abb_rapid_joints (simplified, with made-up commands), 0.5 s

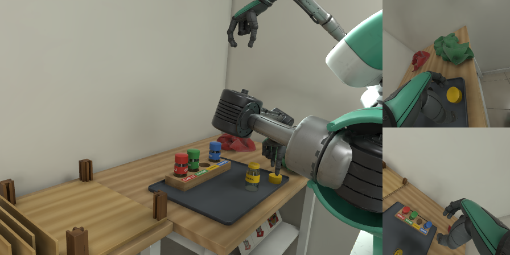R joints 149 34 -94 71 -80 97 -143, 514 -170 489, 0 -1 -100, 100 1 0, 45, tips 16 17 124, 24 77 125, 7 77 125, -10 40 66, -21 39 60. L joints 107 -8 -102 85 78 -48 40, 385 -271 64, -1 1 -100, -46 89 2, 68, tips 15 -5 125, 24 -88 125, 6 -89 125, -10 -41 66, -21 -39 59. Torso joints 228. Base. Camera 6 745 449, 59 -77 -24, -79 -62 5
T_ROB_R: MoveAbsJ [149.1,33.9,-94.3,71.5,-80.2,97.1,-143.0], v10, fine, tool0;
T_ROB_R: g_MoveTo 44.9;
T_ROB_R: Set_thumb [15.5,16.8,124.4];
T_ROB_R: Set_index [23.9,76.6,125.0];
T_ROB_R: Set_middle [6.6,76.9,125.3];
T_ROB_R: Set_ring [-9.7,40.1,65.8];
T_ROB_R: Set_little [-21.1,39.1,59.7];
T_ROB_L: MoveAbsJ [107.2,-8.4,-101.6,85.2,77.9,-47.6,39.6], v10, fine, tool0;
T_ROB_L: g_MoveTo 68.0;
T_ROB_L: Set_thumb [15.3,-5.3,124.6];
T_ROB_L: Set_index [23.9,-88.0,125.3];
T_ROB_L: Set_middle [6.0,-88.7,125.2];
T_ROB_L: Set_ring [-9.8,-40.5,65.8];
T_ROB_L: Set_little [-21.3,-38.6,59.2];
Set_torso [227.7];
Set_base [0.0,0.0,0.0];

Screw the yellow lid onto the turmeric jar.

T_ROB_R: MoveAbsJ [149.0,34.0,-94.4,71.6,-80.2,97.0,-142.9], v10, fine, tool0;
T_ROB_R: Set_thumb [15.6,17.0,124.8];
T_ROB_R: Set_index [23.9,76.0,125.0];
T_ROB_R: Set_middle [6.5,76.4,125.2];
T_ROB_R: Set_ring [-9.8,40.1,65.8];
T_ROB_R: Set_little [-21.6,39.2,59.1];
T_ROB_L: MoveAbsJ [99.8,-9.8,-97.9,82.0,72.4,-50.2,35.5], v60, fine, tool0;
T_ROB_L: g_MoveTo 68.2;
T_ROB_L: Set_thumb [15.3,-5.2,124.6];
T_ROB_L: Set_index [23.8,-88.2,125.3];
T_ROB_L: Set_middle [6.0,-88.8,125.2];
T_ROB_L: Set_ring [-9.9,-40.5,65.9];
T_ROB_L: Set_little [-20.4,-38.4,59.0];
Set_base [0.0,0.1,0.0];
